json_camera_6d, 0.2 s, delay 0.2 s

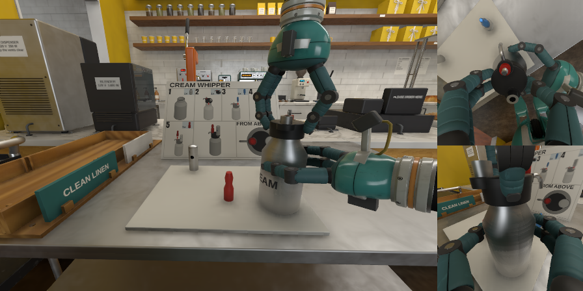R 125 29 325, -61 -9 79, 79 -18 59, 72, tips 0 -45 145, 12 43 146, -12 43 146. L 123 -40 305, 0 96 29, 74 20 -65, 51, tips 0 34 145, 12 -34 146, -12 -34 146. Base. Head 25 17. Camera 224, 0 -96 -29
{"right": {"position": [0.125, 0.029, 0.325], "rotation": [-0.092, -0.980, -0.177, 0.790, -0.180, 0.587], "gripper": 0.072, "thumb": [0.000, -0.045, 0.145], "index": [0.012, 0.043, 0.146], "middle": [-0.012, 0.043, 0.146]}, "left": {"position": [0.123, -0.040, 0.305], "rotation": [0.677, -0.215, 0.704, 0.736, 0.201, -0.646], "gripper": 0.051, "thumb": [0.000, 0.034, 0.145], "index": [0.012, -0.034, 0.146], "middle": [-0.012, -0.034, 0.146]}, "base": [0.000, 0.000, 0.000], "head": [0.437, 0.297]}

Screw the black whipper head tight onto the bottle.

{"right": {"position": [0.125, 0.029, 0.324], "rotation": [-0.089, -0.980, -0.176, 0.788, -0.177, 0.589], "gripper": 0.057, "thumb": [0.000, -0.005, 0.134], "index": [0.012, 0.010, 0.139], "middle": [-0.012, 0.010, 0.139]}, "left": {"position": [0.121, -0.040, 0.305], "rotation": [1.000, 0.007, -0.027, -0.028, 0.294, -0.955], "gripper": 0.036, "thumb": [0.000, -0.003, 0.130], "index": [0.012, -0.003, 0.137], "middle": [-0.012, -0.003, 0.137]}, "base": [0.000, 0.000, 0.000], "head": [0.435, 0.297]}
